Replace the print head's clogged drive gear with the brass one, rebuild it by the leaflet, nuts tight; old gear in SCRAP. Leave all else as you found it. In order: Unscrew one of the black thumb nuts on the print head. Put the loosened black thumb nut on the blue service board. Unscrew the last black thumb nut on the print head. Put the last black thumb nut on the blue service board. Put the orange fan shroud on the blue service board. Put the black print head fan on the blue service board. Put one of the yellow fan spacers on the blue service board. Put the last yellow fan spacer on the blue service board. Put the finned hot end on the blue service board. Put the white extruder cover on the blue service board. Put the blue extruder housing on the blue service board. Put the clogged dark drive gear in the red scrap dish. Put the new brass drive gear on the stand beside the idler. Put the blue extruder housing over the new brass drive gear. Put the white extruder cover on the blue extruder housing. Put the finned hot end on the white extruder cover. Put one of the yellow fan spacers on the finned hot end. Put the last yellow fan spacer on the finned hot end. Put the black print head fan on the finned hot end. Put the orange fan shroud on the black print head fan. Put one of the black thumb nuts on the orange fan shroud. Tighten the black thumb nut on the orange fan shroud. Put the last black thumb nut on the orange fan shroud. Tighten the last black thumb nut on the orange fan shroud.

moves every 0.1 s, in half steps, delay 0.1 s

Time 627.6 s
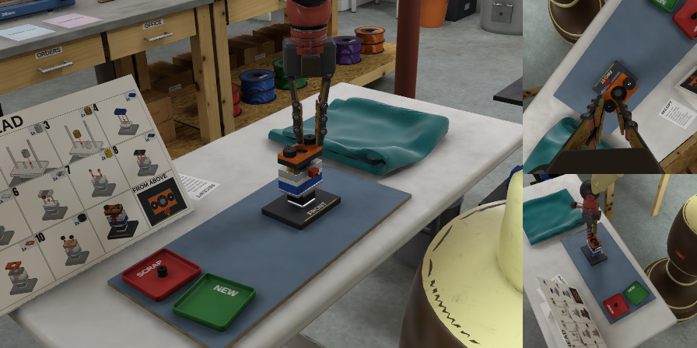C529 R515619507499600501400499497023e547478435

R502496498500558500500
R502496498498588500500
R502496500498610500500
R502496500498622500500
R502496498500624500500
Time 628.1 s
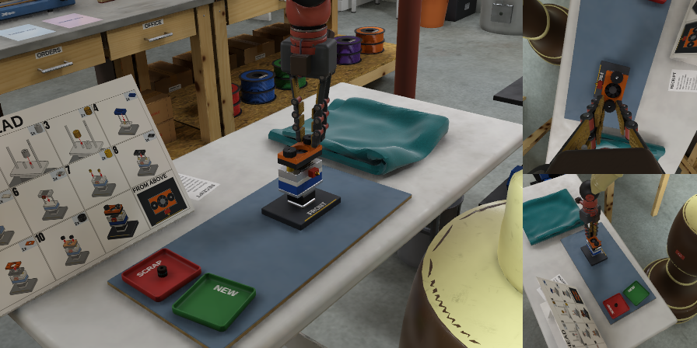C529 R515619507499600501421499561023e547479435

R504496498500624500500
R504496498500624500500
R504496498498624500500
R504496498498624500500
R504496498498624500500
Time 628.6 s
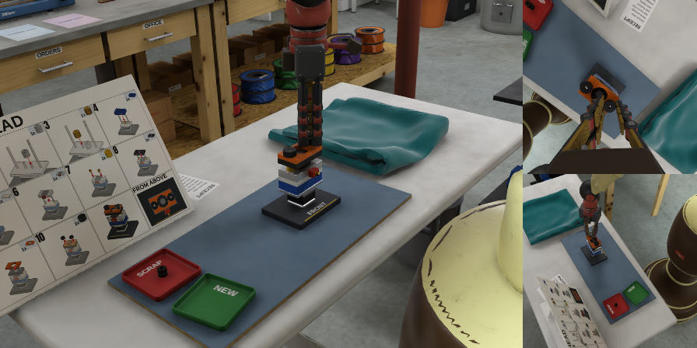C529 R515619507499600501519499598023e547478435

R504496498498624500500
R504496496498624500500
R504496496500624500500
R504496496500622500500
R502496496498622502500
